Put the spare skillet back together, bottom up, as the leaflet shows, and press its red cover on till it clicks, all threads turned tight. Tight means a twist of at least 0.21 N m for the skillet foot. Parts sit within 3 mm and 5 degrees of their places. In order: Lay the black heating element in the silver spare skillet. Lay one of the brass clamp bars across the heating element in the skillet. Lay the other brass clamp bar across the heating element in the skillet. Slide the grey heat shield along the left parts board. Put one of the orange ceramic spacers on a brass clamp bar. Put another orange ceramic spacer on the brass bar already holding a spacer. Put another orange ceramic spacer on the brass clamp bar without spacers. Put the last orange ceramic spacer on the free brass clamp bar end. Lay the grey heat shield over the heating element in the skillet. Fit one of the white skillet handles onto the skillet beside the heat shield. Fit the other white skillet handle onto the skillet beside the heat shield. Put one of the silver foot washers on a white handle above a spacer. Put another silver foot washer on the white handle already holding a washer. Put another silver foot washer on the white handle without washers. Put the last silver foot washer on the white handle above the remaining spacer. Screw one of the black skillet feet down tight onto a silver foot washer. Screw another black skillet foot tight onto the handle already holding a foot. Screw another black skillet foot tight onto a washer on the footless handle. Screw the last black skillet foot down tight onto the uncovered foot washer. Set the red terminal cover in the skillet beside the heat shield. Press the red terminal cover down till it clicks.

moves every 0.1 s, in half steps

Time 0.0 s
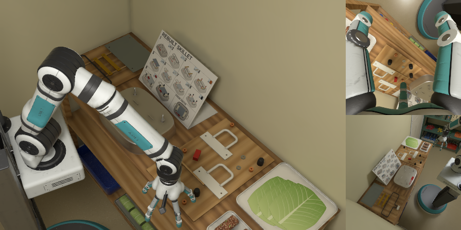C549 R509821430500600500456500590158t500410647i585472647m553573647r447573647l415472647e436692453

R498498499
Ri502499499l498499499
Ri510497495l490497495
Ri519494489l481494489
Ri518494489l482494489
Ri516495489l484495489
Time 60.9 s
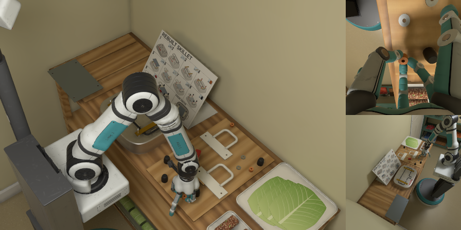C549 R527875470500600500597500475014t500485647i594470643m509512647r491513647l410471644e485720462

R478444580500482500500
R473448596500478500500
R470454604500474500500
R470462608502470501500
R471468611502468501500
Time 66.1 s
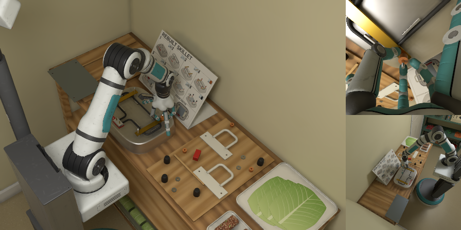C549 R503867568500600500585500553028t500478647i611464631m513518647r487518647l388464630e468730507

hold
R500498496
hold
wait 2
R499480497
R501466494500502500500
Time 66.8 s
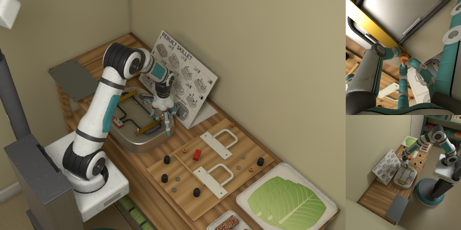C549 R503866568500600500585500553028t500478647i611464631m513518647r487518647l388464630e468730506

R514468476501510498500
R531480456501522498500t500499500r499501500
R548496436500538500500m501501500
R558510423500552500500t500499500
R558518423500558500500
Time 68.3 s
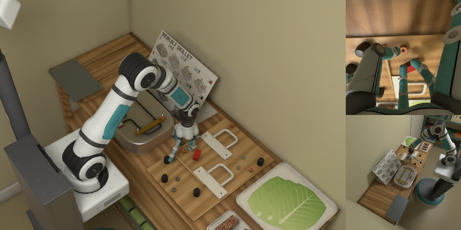C549 R529873533500600500596500472030t500477647i611464631m514519647r486519647l388464630e483728493

R502538497
R502540497499502502500
R501530498
R499522497500500500500
R498516496
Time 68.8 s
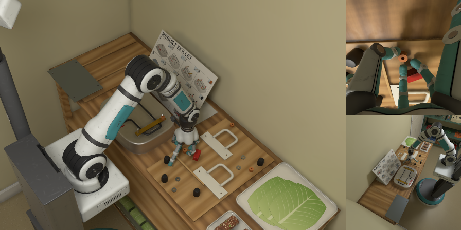C549 R529882533500600500596500471030t500477647i611464631m514519647r486519647l388464630e487734496

hold
hold
R501498498t500502500m498498500r502498500
Rt500506500m497495500r503495500
Rm497495500r503495500
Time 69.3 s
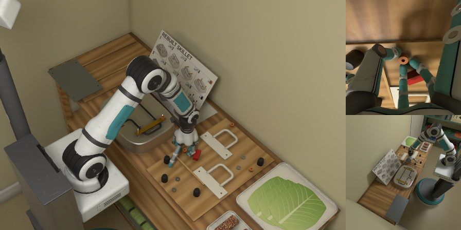C549 R529883533500600500596500472024t500481647i611464631m512517647r488516647l388464630e488735497

Rt500506499m496495499r504495499
Rt500506499m496495499r504495499
Rt500505500m496495500r504495500
Rt500502499m499498499r502498499
Rt500505496i499500500m497496496r503496496l501500501
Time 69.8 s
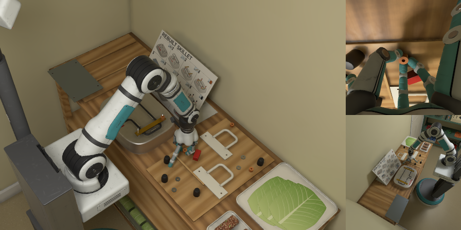C549 R529883533500600500596500472016t500484648i611464631m510513648r490513648l388464630e488735497

Rt500508495i496502504m496494495r504494495l505502504
Rt500508495i493502506r504495496l508502507
Rt500508496i494502505r504495497
Ri495502504m496494497l506502505
Ri496501503l505502504
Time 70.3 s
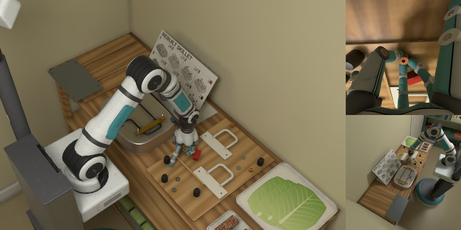C549 R529883533500600500596500472015t500485646i603467638m510513647r491512646l397466637e488735497

hold
R499492497
R498482499i498501501l502501501
R498472499500498500500
R494464499
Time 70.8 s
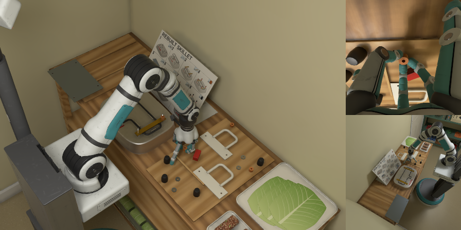C549 R529879533500600500596500472015t500485646i599468640m510513647r491512646l401468640e486733496

R480450502500494500500i497501502m496493496l503501502
R464438506500488500500i495502503l505501503
R442432512500484500500
R427434517500480500500
R416444520500476500500i498501501r505495497
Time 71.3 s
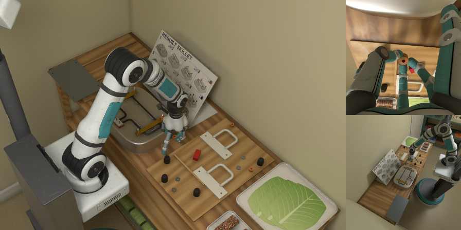C549 R514862537501600500599499487015t500485646i594470643m510513647r491512646l405469643e473721490

R412452519500476500500
R406458521499476502500i498500501l501501500
R402464523501476503500
R405472522501478503500i498500501r504495497l502501501
R412482519499482502500l503501501
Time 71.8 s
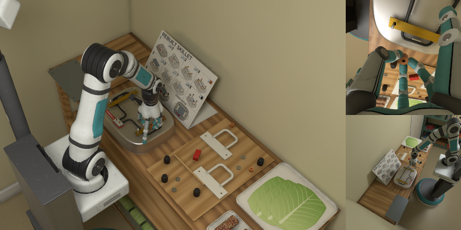C549 R491853543501600500600499507015t500485646i592470644m510513647r491512647l407470643e456714485

R431496514500488500500
R453506509502494501500
R475506503l502500501
hold
hold
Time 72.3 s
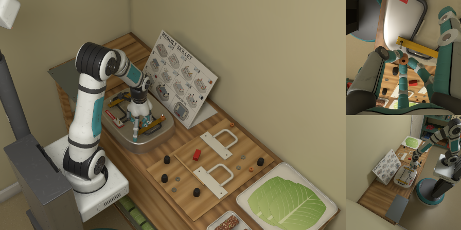C549 R479854546500600500599500513015t500485646i592470644m510513647r491512647l411471645e452713486

hold
R492508498
R483518497
R484518495
R490514497
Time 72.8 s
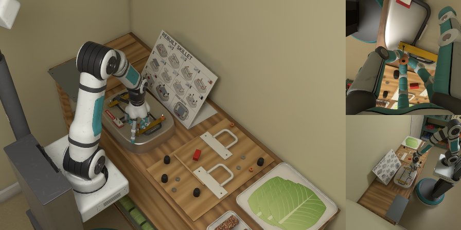C549 R476857546500600500599500513015t500485646i592470644m510513647r491512647l411471645e452714488

R497512498
R499510497
R500510496
R500512496
R499520497
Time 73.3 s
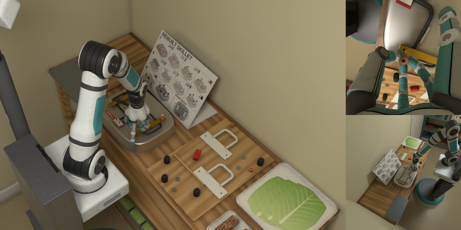C549 R476861546500600500599500513015t500485646i592470644m510513647r491512647l411471645e453715490

R499526497
R499528497
R501524498t500506497m497495497r503496498
R501514498t500502499m499498499r501499499
Rt500499500m500501500r500501500
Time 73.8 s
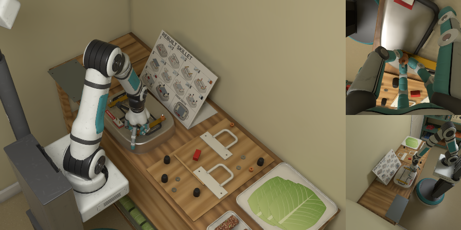C549 R476867546500600500599500513016t500484647i592470644m510513647r491513647l411471645e455718496

Rr500501500
Rt500499500m501501500r500501500
Rr499501500
Rt500497500m502502500r498502500
Rt500495500i507498496m503504500r497504500l492498496
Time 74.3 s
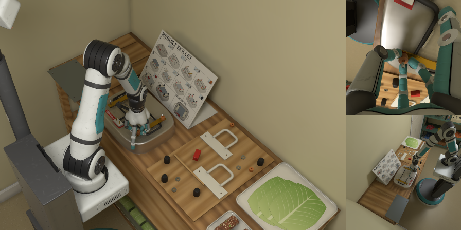C549 R476867546500600500599500513021t500481647i592470644m511515647r489515647l411471645e455718496

Ri512496492m502503500l485495491
Ri516495489l482494488
Ri512496491l486496490
Ri510497492l490497492
Rl494498495
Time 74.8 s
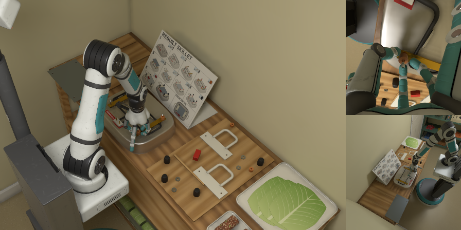C549 R476867546500600500599500513028t500478647i609464632m513518647r487518647l391465632e455718496

Ri504499496l496499496
Rl497499498
hold
hold
R499484497
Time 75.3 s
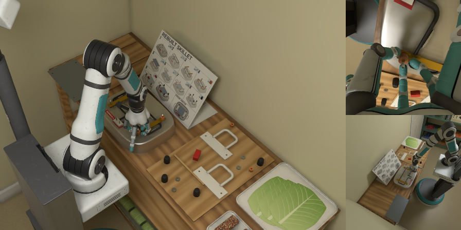C549 R476867546500600500599500513028t500478647i612464629m513518647r487518647l387463629e455718496

R500466496t500499500i501500500m501501500r499501500
R509450493
R521442492500502500500
R550454483500504500500
R580474476500508500500
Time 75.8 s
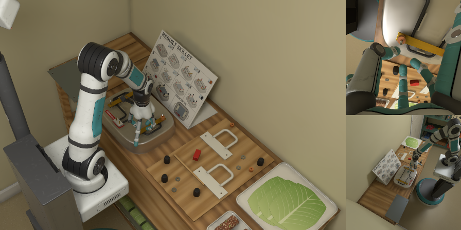C549 R484855543500600500599500511030t500477647i613464629m514518647r486519647l388463630e454714486

R602488470500512500500
R608496467500514500500
R611500466498514499500
R612504465498516499500
R612508465501518498500
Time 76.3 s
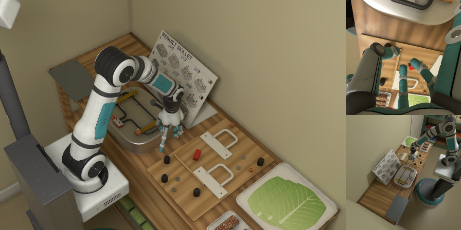C549 R515855534499600500600501496030t500477647i613464629m514518647r486519647l388464630e466716485

R611510466501518498500
R611512466499518497500
R611512466499518497500
R609514465498520499500
R609516465500520500500
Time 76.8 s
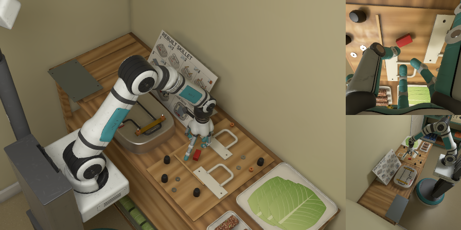C549 R546859525499600500598501478030t500477647i613464629m514518647r486519647l388464630e483725485

R611516466501518498500
R609518465499518497500
R608518467499518497500
R608520467501518498500
R608522467501516498500
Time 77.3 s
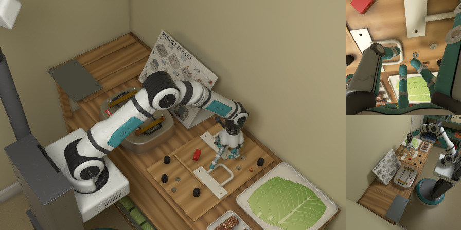C549 R577865516499600500592501462030t500477647i613464629m514518647r486519647l388464630e501739483

R606524468501514498500
R597524470499512497500
R586526473499508497500
R566526479501506498500
R543524486501504498500
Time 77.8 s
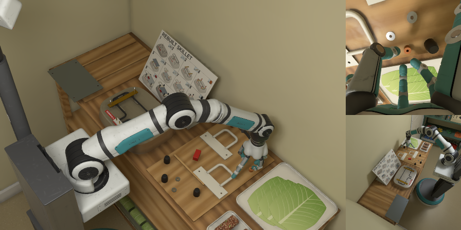C549 R601872509499600500589501453030t500477647i613464629m514518647r486519647l388464630e515759480

R520512493
R505502499
hold
hold
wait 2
R496498502
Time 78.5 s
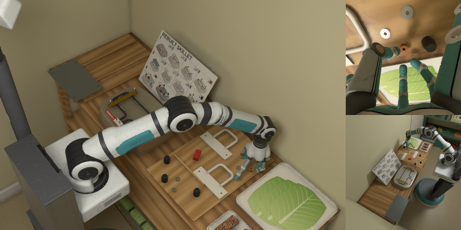C549 R602873508500600500588500453030t500477647i613464629m514518647r486519647l388464630e517763480

hold
hold
hold
R499516502499502502500
R500536504
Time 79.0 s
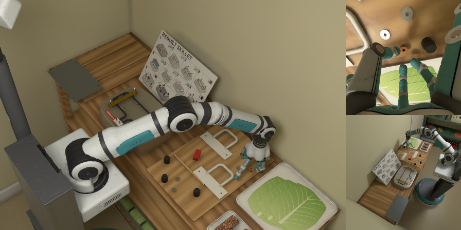C549 R602875509500600500588500453030t500477647i613464629m514518647r486519647l388464630e517764480

R501538503
R498528499
R497520498
R497514498
R498506499
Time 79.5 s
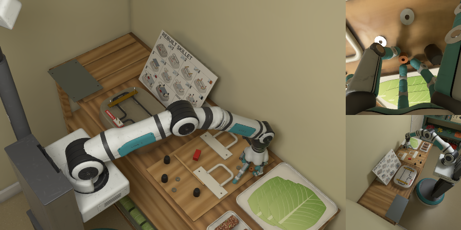C549 R602883510499600500588500453030t500477647i613464629m514518647r486519647l388464630e519769481

hold
hold
Rt500504500m497497500r503497500
Rt500506500m496496500r504495500
Rm496495500
Rt500506500m496495500r504495500
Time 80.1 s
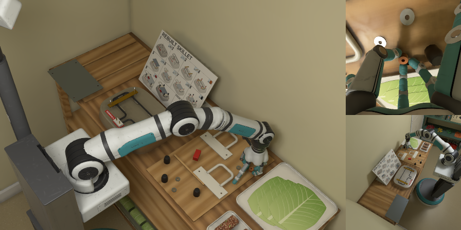C549 R602883510499600500588500453021t500482647i613464629m511515647r489515647l388464630e519770481

Rt500506500m496495500r504495500
Rm496495499r504495499
Rt500503498m498497498r502497498
R498500499t500506496i498500501m497495496r504495496l501500501
Rt500509494i495501505m495493495r505493495l505502504
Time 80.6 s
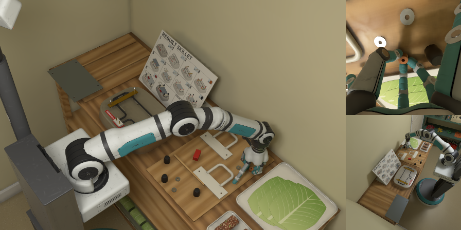C549 R602883510499600500588500453015t500484647i612464630m509512647r491513648l388464630e519770481

Ri494502505m495494496l508503507
Ri494502505
Ri494502505l506502505
Ri494502505l506502505
Ri494502504l506502504
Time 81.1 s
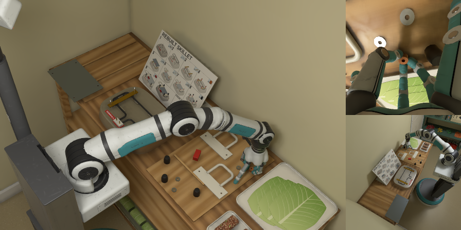C549 R602883510499600500588500453014t500485647i604466637m509512647r491513647l397467638e519770481

Ri494502504l503501502
R498494499i494502504
R498486499t500508496i494502504
R497476501
R495466501
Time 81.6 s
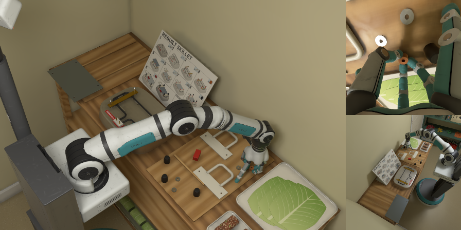C549 R602881510499600500588500453014t500485647i595469643m509512647r491513647l403469642e518768481

R482454510500496500500
R464444525500492500500
R443442540500490500500
R423446554500486500500
R411452563500484500500
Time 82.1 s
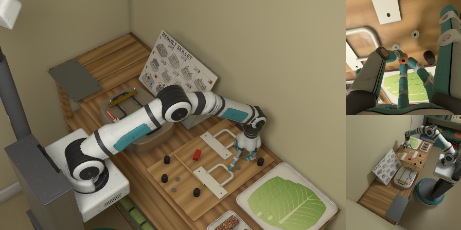C549 R590867519500600500592500460014t500485647i594469643m509512647r491513647l403469642e510752484

R407460565500482500500
R407466565500480500500
R406470567501478503500
R408474568501478503500
R407478565500476500500
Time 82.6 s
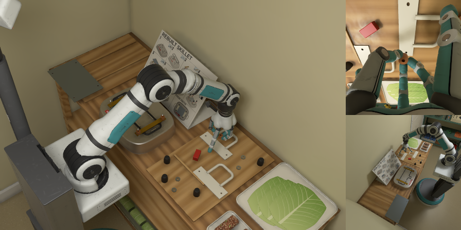C549 R565858538500600500598500479014t500485647i594469643m509512647r491513647l403469642e495738491

R411480563500476500500
R418482558501478503500
R418486558501478503500
R414486562502476501500
R407486565500476500500
